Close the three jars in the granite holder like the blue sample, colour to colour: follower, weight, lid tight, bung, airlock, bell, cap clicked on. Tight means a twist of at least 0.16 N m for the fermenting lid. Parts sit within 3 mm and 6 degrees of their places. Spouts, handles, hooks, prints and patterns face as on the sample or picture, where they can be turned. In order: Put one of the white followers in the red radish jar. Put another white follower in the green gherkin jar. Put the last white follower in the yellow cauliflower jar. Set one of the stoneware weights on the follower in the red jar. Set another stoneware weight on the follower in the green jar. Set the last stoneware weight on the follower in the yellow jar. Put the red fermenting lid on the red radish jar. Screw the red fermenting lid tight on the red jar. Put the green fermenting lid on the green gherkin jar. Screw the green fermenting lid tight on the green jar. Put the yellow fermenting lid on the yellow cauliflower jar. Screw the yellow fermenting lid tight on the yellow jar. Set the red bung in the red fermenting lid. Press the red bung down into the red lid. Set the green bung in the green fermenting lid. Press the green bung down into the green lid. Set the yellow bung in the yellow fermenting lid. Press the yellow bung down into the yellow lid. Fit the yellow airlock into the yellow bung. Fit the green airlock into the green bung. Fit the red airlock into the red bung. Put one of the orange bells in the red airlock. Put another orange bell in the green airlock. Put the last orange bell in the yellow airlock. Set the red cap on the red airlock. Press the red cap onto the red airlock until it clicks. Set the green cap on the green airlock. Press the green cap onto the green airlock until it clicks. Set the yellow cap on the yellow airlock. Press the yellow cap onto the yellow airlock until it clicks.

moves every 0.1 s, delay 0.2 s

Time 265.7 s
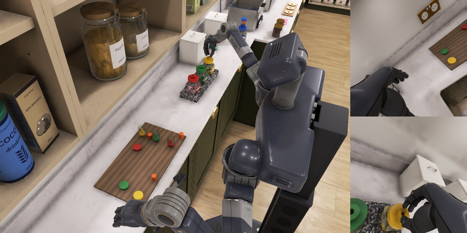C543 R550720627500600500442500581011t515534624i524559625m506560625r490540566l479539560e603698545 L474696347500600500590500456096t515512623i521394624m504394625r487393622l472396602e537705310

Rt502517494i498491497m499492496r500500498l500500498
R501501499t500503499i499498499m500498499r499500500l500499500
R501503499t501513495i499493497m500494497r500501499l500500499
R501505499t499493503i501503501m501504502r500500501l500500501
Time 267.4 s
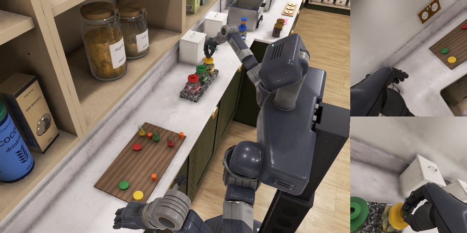C543 R550722627499600502442498581001t515542622i524557624m507558624r490540566l478539560e603701544 L474696346500600500590500456096t515512623i521394624m504394625r487393622l472396602e537705310

R500476498t500481504i501505502e500483505
R496461492t500499500i499497499m500501500e500480505
R492459482500499500500t500505498i499499498m500502499e500484503
R482471469500497500500t500498498i499508499m500510499
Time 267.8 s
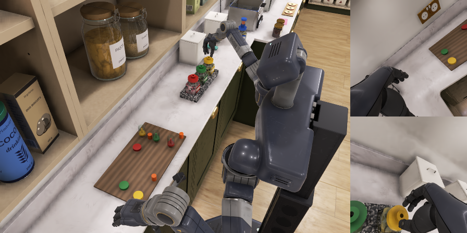C543 R549713626500600500442500581025t515523626i525564626m506562626r490540566l478539560e603695546 L474696348500600500590500456096t515512623i521394624m504394625r487393622l472396602e537705310

R474485460500496500500t500490499i500515500m500515500
R470495456500496500500m500512500
R470499455500496500500i500506500
R470499455499496500500e494510497
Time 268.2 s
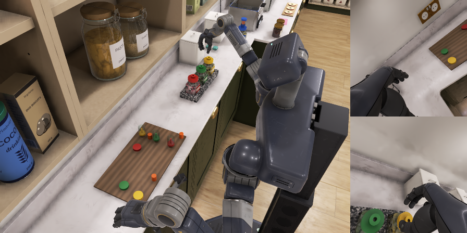C543 R539705610500600501438499578042t515519625i524576626m507575626r490540566l478539560e602697545 L474696347500600500590500456096t515512623i521394624m504394625r487393622l472396602e537705310

R470498454499496500500e492507498
R470498454500495500500e490507498
R470499455500495500500e486505499
R470499455499496500500e483503499
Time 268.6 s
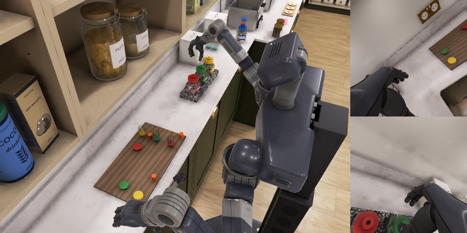C543 R525705590500600501433499574045t515517625i524577626m507577625r490540566l478539560e598701544 L474696347500600500590500456096t515512623i521394624m504394625r487393622l472396602e537705310

R471499455499496500500
R471498455499496500500
R471499455499496500500
R470499455500496500500e477497498
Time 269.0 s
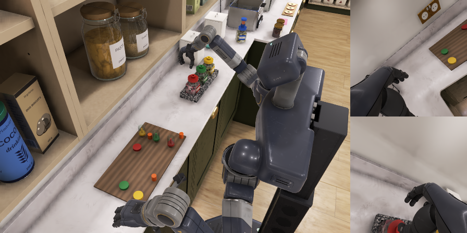C543 R511704569500600500428500570045t515517625i524577626m507577625r490540566l478539560e590702543 L474696347500600500590500456096t515512623i521394624m504394625r487393622l472396602e537705310

R470498455500496500500
R471498455500496500500
R471499455500495501500
R471499455500495501500
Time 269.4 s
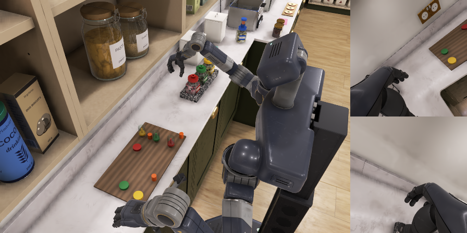C543 R497704549500600500424500565045t515517625i524577626m507577625r490540566l478539560e578701542 L474696347500600500590500456096t515512623i521394624m504394625r487393622l472396602e537705310

R471498456500496500500e468491491
R470498456499496500500e469489490
R471499455499496500500
R471499455500496500500
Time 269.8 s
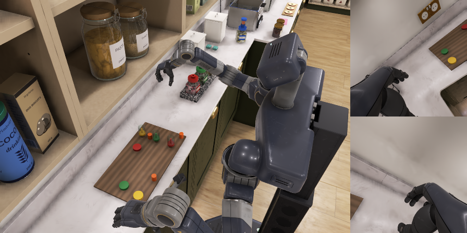C543 R483703529500600500420500560045t515517625i524577626m507577625r490540566l478539560e564698538 L474696347500600500590500456096t515512623i521394624m504394625r487393622l472396602e537705310

R471500456500496501500
R471506457500496501500
R473512458500496500500e474497479
R476520463500496500500e481503481
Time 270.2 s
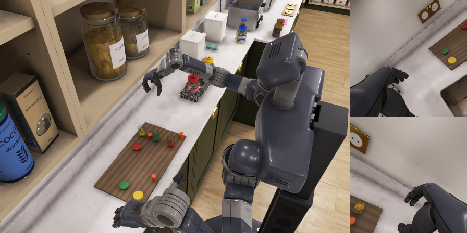C543 R469705509500600500416500555045t515517625i524577626m507577625r490540566l478539560e549695529 L474696347500600500590500456096t515512623i521394624m504394625r487393622l472396602e537705310

R481528470500497501500e487510483
R487535478e494516487
R491539486499499501500e500519491
R495540492
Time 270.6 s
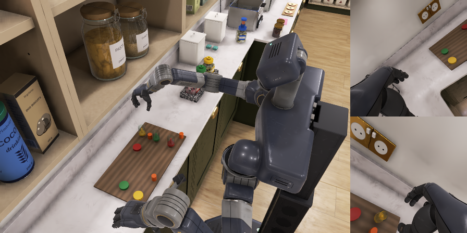C543 R460717495500600501414500551045t515517625i524577626m507577625r490540566l478539560e543699521 L474696347500600500590500456096t515512623i521394624m504394625r487393622l472396602e537705310

R499539496500499500500
R501530499
R501518500
R502508501
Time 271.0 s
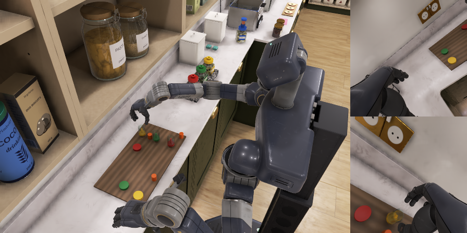C543 R458733492500600500413500550045t515517625i524577626m507577625r490540566l478539560e545707519 L474696347500600500590500456096t515512623i521394624m504394625r487393622l472396602e537705310

hold
hold
hold
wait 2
R502499501
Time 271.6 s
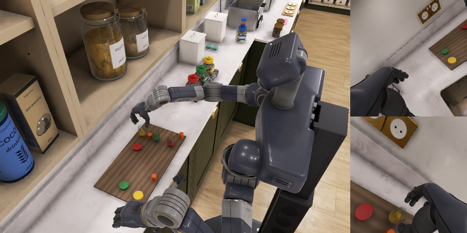C543 R458735493500600500414500550045t515517625i524577626m507577625r490540566l478539560e546708519 L474696347500600500590500456096t515512623i521394624m504394625r487393622l472396602e537705310

hold
hold
R501500501
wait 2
R501504500
R501510501
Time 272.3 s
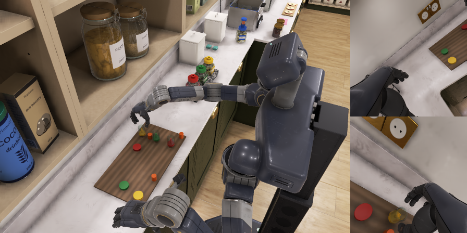C543 R458735493500600500414500550045t515517625i524577626m507577625r490540566l478539560e546708519 L474696347500600500590500456096t515512623i521394624m504394625r487393622l472396602e537705310

R501517501
R500521501e504507500
R500518501
R501511501t500507500i500496500m500495500
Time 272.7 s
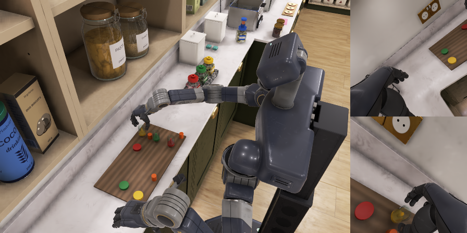C543 R458743493500600500413500550045t515517625i524577626m507577625r490540566l478539560e547711518 L474696347500600500590500456096t515512623i521394624m504394625r487393622l472396602e537705310

Ri500495500
R502501500t500507500i500495500m500495500
Rt500505500i500495500m500495500
Rt500505500i500495500m500495500
